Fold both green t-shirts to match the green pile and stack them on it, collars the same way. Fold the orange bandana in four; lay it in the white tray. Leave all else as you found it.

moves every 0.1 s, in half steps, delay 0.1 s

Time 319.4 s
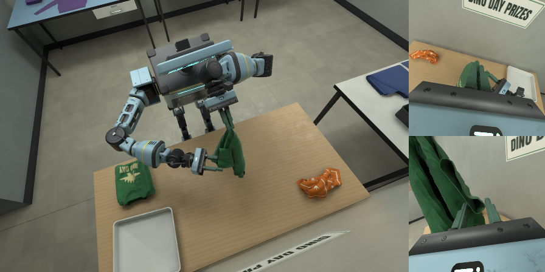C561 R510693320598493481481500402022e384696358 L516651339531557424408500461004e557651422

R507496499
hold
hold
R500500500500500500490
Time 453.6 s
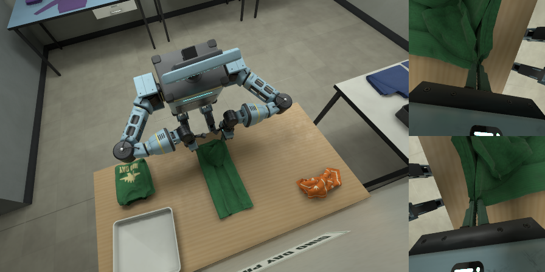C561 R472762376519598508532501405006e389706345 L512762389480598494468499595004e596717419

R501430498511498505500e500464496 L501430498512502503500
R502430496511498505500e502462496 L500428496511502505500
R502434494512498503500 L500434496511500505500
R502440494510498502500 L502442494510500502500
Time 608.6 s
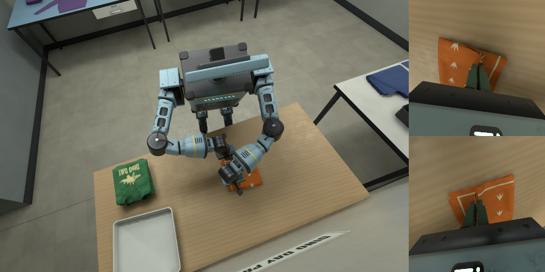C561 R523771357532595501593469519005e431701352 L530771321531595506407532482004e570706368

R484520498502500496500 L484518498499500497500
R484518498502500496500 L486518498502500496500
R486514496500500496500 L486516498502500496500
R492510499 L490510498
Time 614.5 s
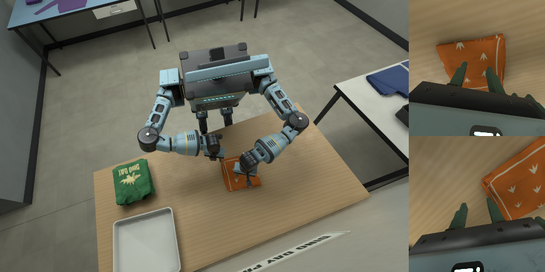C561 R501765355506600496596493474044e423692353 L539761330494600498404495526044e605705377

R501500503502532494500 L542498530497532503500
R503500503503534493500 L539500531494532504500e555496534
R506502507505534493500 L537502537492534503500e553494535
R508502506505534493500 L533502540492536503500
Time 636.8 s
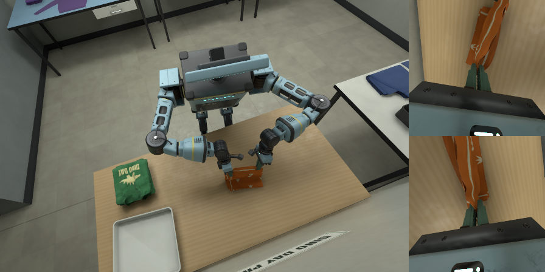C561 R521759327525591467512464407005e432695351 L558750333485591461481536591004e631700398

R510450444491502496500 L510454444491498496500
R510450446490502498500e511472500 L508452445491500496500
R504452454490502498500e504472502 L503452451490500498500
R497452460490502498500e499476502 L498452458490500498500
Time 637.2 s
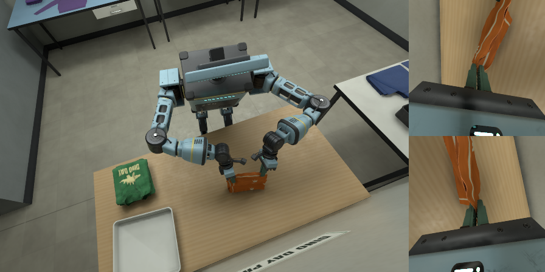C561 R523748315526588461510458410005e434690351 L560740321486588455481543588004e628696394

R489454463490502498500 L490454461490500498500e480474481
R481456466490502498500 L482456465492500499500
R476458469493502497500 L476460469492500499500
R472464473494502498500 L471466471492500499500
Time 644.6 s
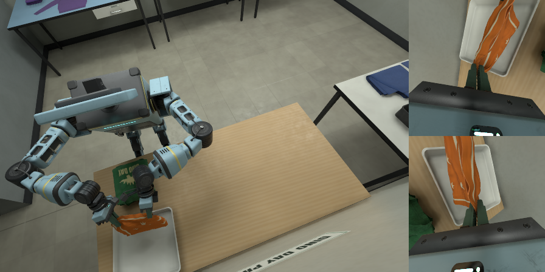C561 R387728263531582452513446417005e295682309 L423720271493582443476554580004e484687354

B502482502
B502483502
B501485501
B501488501
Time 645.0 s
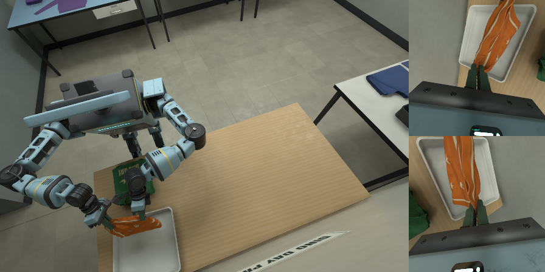C561 R381728261532582452513446417005e289682306 L417720269494582443475554580004e477687352

B501490501
B501492501
B500494501
hold
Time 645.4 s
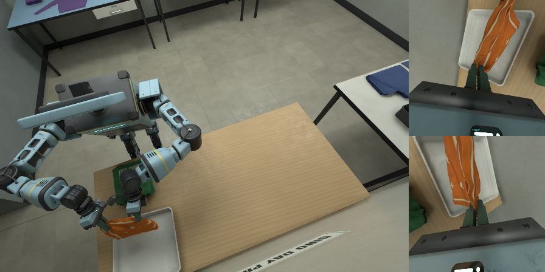C561 R378728259532582452513446417005e286682305 L414720268494582443475554580004e474687352

hold
hold
hold
hold
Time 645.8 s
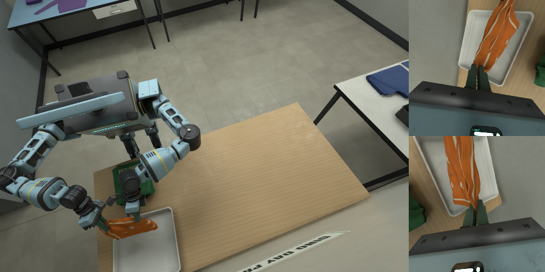C561 R378728260532582452514446417005e286682305 L414720268494582443475554580004e474687352

hold
hold
hold
hold
R506502492498500499500 L506502492498500499500
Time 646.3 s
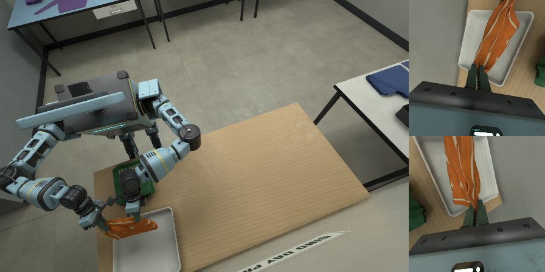C561 R377728260532582452514446417005e285682305 L414720268494582443475554580004e474687352

R513502484494500498500 L514502482494500498500
R518504477492500499500 L519504475492500499500
R520506472492502499500 L521506474492498499500
R522508468490502498500 L524508469492498499500
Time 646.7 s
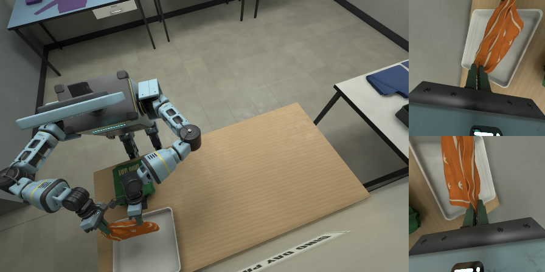C561 R381728255532579448512442419005e289683304 L417720264495579439475558577004e474689352

R526508463488500497500 L526508463490500498500
R528510458488502497500 L527510455486500496500
R529510451486502496500 L530512449484498498500
R527514444484502496500 L527514446484498498500
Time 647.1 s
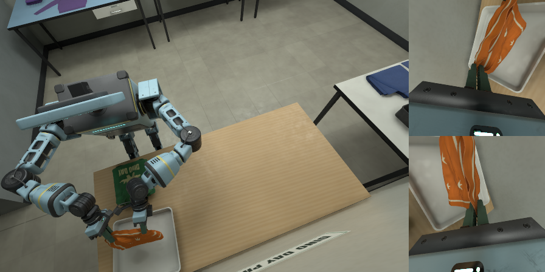C561 R388731244533573440510434426005e296686303 L424723253497572431476567571004e474692351

R524516441483502495500 L524516443484498498500
R521518439483502495500 L521518439484498496500
R518518440484500496500 L518518440486500496500
R515518443486500496500 L515520443488500497500
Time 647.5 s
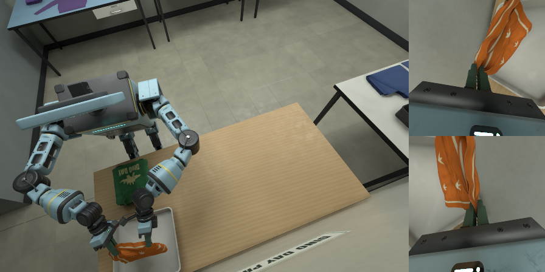C561 R392735233535565433508427433005e304692303 L428727241499566425477573564004e470696348

R513520447489502495500 L513520447487498499500
R512520451489502495500 L511520453488498497500
R509518456490502498500 L511518459490500498500
R506516464492500499500 L508516464492500499500
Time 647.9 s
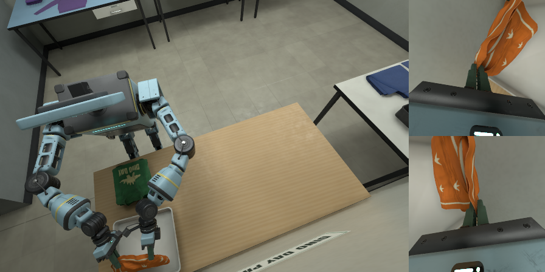C561 R395739221535559427506421439005e311697303 L431732229500559419477579557004e464700345

R506512470493500497500 L506514470492498499500
R504510476493502497500 L504512474494498498500
R504510480 L504512480496500498500
R503506488 L503506488496500498500
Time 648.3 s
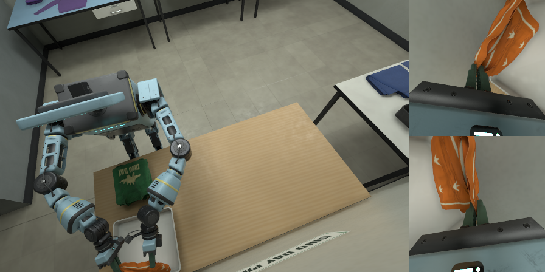C561 R395742216536556425504419442005e316701304 L432734225501556417478581554004e460702342

R502502496498500499500
hold
hold
hold
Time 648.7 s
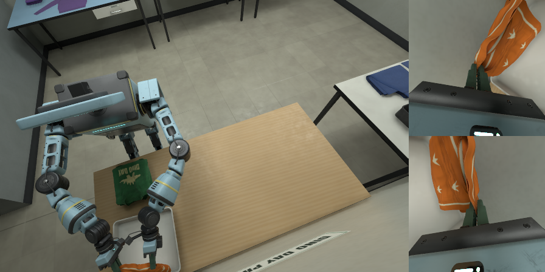C561 R396742216536555425504419442005e316701304 L432734224502555417478581554004e460703342

hold
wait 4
R502502490 L501502498
R503504482 L502508496
R504508484 L501512498
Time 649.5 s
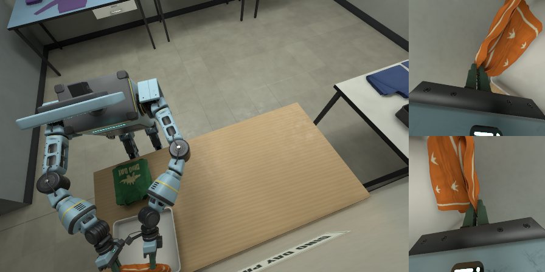C561 R396742214536555425504419442005e319702305 L432735224502555417478581554004e459703342

R504508491500500500500 L500514500502500501500
R500508504502500501500 L499516508504500502500
R497510518506500502500 L495520517506500502500
R490512535507498503500e468486489 L494524530508500501500
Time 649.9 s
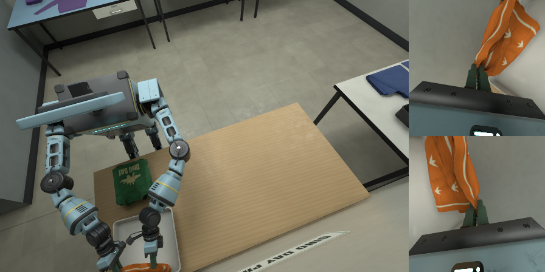C561 R396745214535557426505420440005e319702305 L432738225501558418477580556004e460704342

R489512547510498502500 L490526539510502502500e526498515
R486516548512500503500 L489530541510502502500
R488522545512500503500 L490532539510502502500
R490526539511498505500 L492536536512500503500
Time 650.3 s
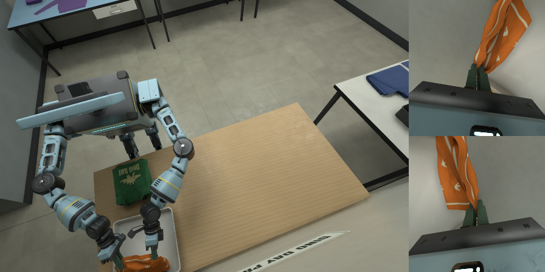C561 R393748224535563431506425434005e311700303 L429745234499563423477575562004e465705345

R493528534511498505500 L493532532512500503500
R494526530510498502500 L495530528510502502500
R494526526508500501500 L495528524508502501500
R495522517508500501500 L494524519508500501500
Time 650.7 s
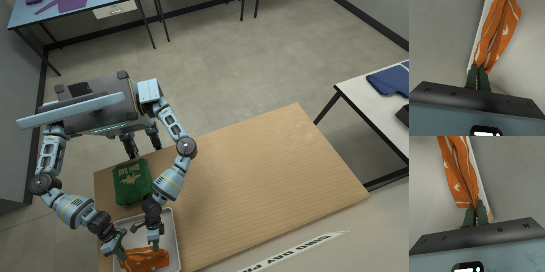C561 R392755232534569437509431429005e307701303 L428752241498570428476569568004e468707347

R498520514507498503500 L496520516508500501500
R497518512506498502500 L496516514
R498514510 L500514511504500502500
R498508506502500501500 L500508506
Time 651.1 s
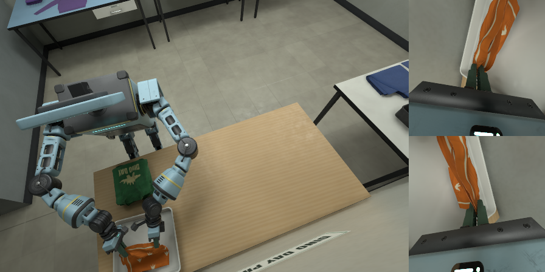C561 R391758234534572439510433426005e307702303 L427755243497572431476567570004e468708348

L499502502
hold
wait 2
R500504504503500499500 L498504504502500501500
R498508510 L498508510
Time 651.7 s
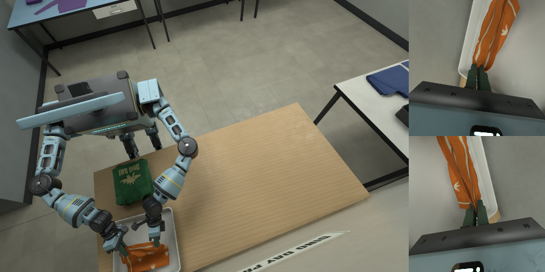C561 R391759235534573440510434425005e307703303 L427756244496573431475566571004e468708348

R496512514504500502500 L498512514504502500500
R496514514506500502500 L498516516506502500500
R495516517506500502500 L494520519508500501500
R493520521508498501500 L493524523508500501500
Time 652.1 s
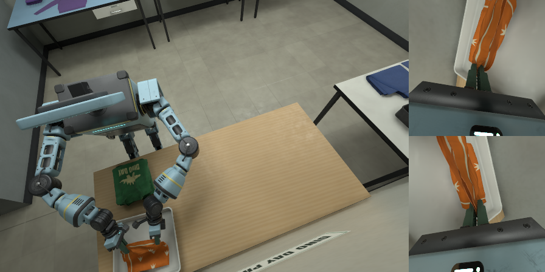C561 R390761238533575442511437423005e305703303 L426759247496575434476563574004e470709349

R495524524510498502500 L493526527508500501500
R494526526510498502500 L494530530510500502500
R495528528509500504500 L494532530512502503500
R493530527512500503500 L493534532512502503500
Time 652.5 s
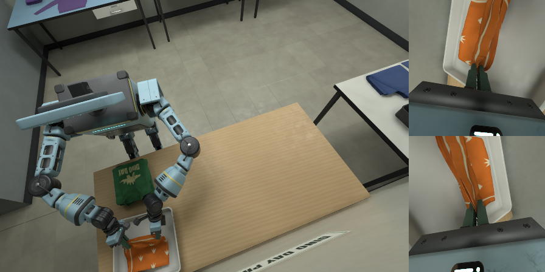C561 R389767243532579448513442419005e304705303 L425766254494580440475557578004e471711351

R494528526512498503500 L493534532512502503500
R495526524512498503500 L492532529510500502500
R496524520510500502500 L494528526510500502500
R495522517507500503500 L495526524508502501500
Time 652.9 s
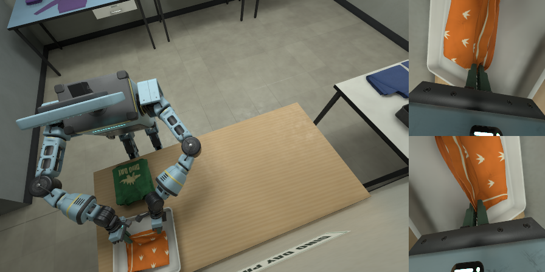C561 R388774249531584456514450415005e303707303 L423773261492584447475550583004e472714352

R496520514506498502500 L497522518506502502500
R497518512506498500500 L496518514506500502500
R497514507 L497514512
R498510506504500502500 L498512510503500499500
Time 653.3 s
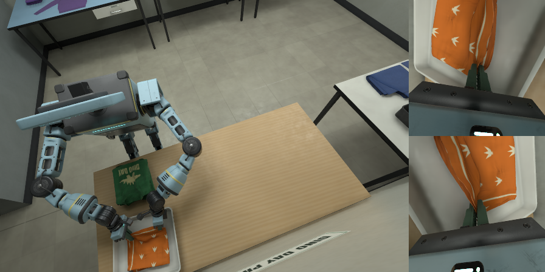C561 R387777251531586459515453413005e303709303 L422777263491586449475547584004e473716353

R500506504
R501502503 L499502502502500501500
hold
hold
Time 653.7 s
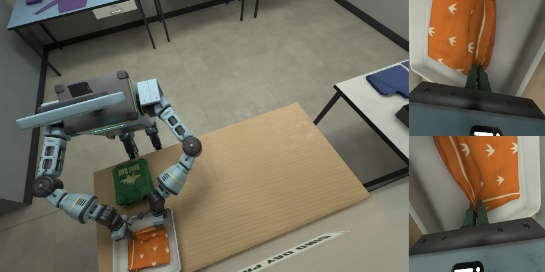C561 R387778252530586459516454413005e303709303 L422778264491586450475546585004e473716353

R498500504502500501510 L499500502502500501510
R498500506504500500527 L498500506504500502528
R497500512506500500500 L499500508506502500500
R495500517510498502500 L498500510510502502500
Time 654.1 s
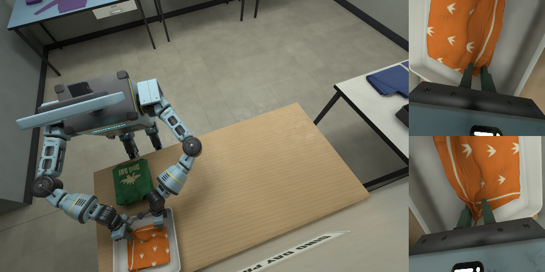C561 R387778254530588463516457411032e302709303 L422778266490588454475543587032e473716353

R495500522514498504500 L496500514514502504500
R496500524516498504500 L496500516516502504500e495488491
R496500526516498504500 L496500516516500502500
R495500524516498504500 L496500514514500502500
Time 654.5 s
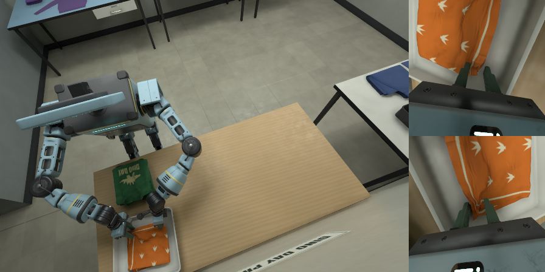C561 R385778259527592473518468407032e302709303 L421778269488592464475532591032e472714352

R494502519512498503503 L497502512512502503503
R496502514507500503500 L499500508507502503500
R500500506504500502500
hold
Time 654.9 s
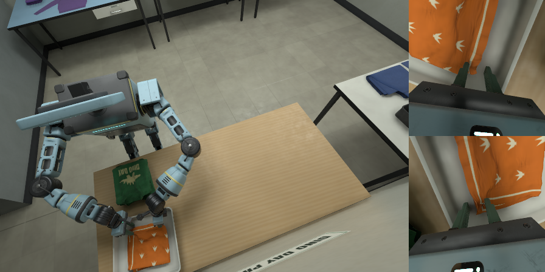C561 R385778261526594478519473406035e302709303 L421778270486594468475528593035e471713351

R500500500
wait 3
R499490502 L499490502
R498478504 L498478504503500499500
R499462508502500501500e493472497 L500462506
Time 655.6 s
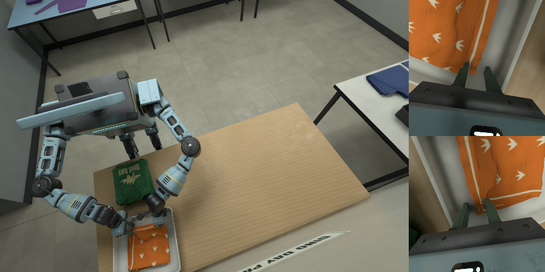C561 R385776261526594478519473406035e301708303 L421776271486594469475527593035e472712351

R497450512502500501505 L499450508502500501504
R496438514500500500500 L500438511500500500500
R496434516496500498504 L496434514496500498505
R496438516494500498500 L496438516494500500500
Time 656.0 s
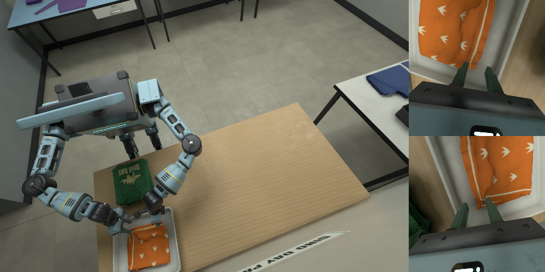C561 R384763264527594478519472406044e298700302 L420763273487594468476528593044e474706352

R495448517496500500500 L496446516496498500500
R496460514 L497460512498498499500
R499472508498500499500 L499474508498500499500
R498488504 L498488504
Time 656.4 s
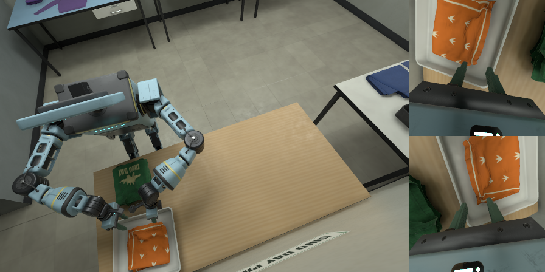C561 R383754267527593475519470407044e295695302 L420754276487593466475530592044e477702354

R499496502
hold
L500500500
R500498500500500500505 L501496503500500500505
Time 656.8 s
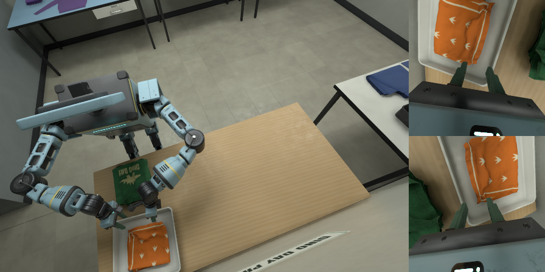C561 R383753268527593475519469407044e295695302 L420753276487593466475531592044e477702354

R494486504 L503484508498500499500
R487472510498500499511 L505472513498500499507
R483460515 L507460520498500499500
R477454519496502500508 L511454526496500498509
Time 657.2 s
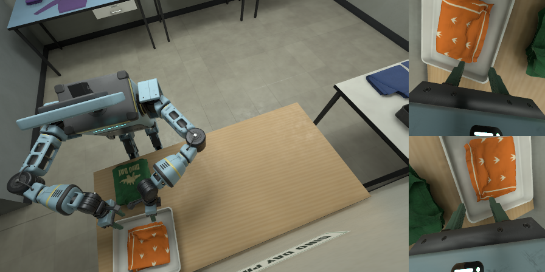C561 R380746270527592474518468407061e292692303 L421746279488592464475532591061e479700356

R471444523496502500500 L513444531496500500500e524468525
R463438528496500498511 L516438539496498500510
R454432533494500498500 L521432548494498498500
R445432538494500500511e440458519 L524430557494500498511
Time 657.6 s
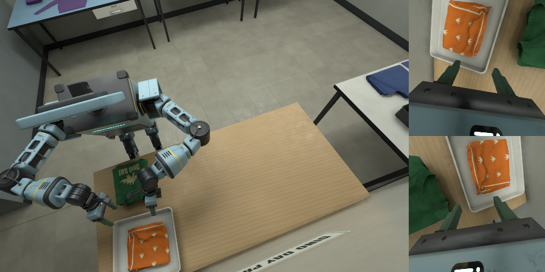C561 R373734275528591470517464408074e282685305 L424734287489591460475536590073e486693363

R440432545496500500500 L527432565496500500500
R433436548496500500509 L532436569496500500510
R428444548 L531442571498500499500
R426446547498500499508 L531446571498500499507
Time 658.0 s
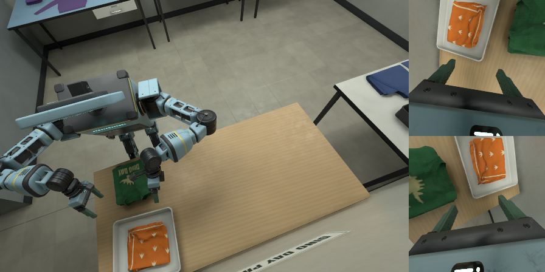C561 R357719287529590466517460410100e267677311 L432718304489590457475540588101e494688376

R431456545498500499500 L530456569498500499500
R435464542498500499505 L530466564498500499505
R444474535 L525474554
R454480528499502502503 L521480543498500499504
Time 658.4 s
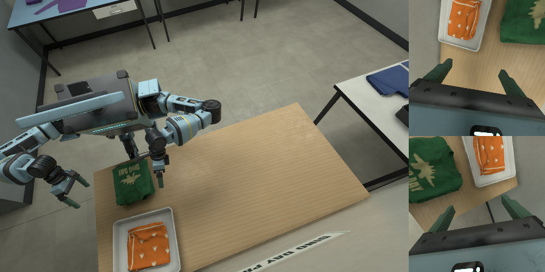C561 R344712294530589465517459410107e253676319 L437712316489589455475541588106e499686389

R462486523 L518486535
R468490519498500499500 L514490530
R482496512e482496518 L508494518
R494498504 Le500494506
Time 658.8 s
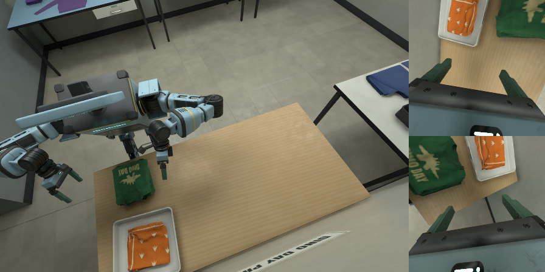C561 R338710299530588463516457411110e246676324 L440710323490588455475542587110e501686396

hold
R501500498
hold
hold
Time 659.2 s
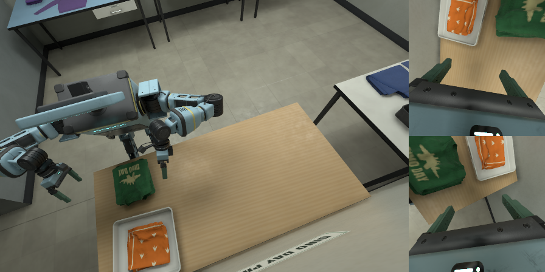C561 R338709299529588463516458411110e246675324 L440709323490589455475542587110e501686396

hold
hold
hold
hold
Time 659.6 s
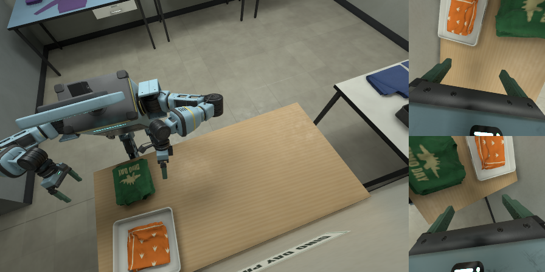C561 R338709299529588463516458411110e246675324 L440709323490589455475542587110e501686396

hold
hold
hold
hold
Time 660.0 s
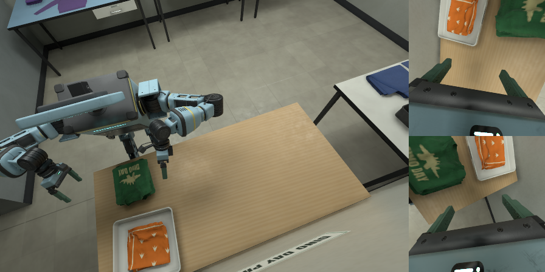C561 R338709299529588463516458411110e246675324 L440709323490589455475542587110e501686396

done
